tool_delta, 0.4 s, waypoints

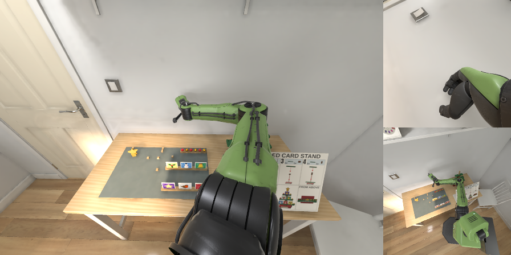R -61 412 728, 7 73 68, -44 -59 67, 33, tips 15 23 124, 24 71 125, 7 71 125, -10 40 66. Base. Head -60 39. Camera 722, 0 63 78, 100 0 0

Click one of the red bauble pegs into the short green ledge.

R523424499525487516500t500500500i500500500m500499500r500500500 B500500500 E500500
